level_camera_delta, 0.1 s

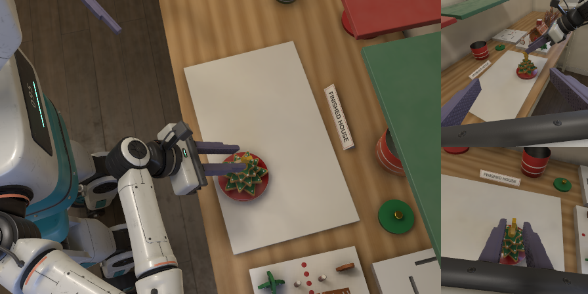R -7 941 334, 70 67 23, 31 0 -95, 31. L -195 806 617, 66 40 -63, -68 -4 -73, 128. Base. Camera 1964, -4 93 36, 100 4 0

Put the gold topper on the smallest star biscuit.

R487460496500500500500 L500500500
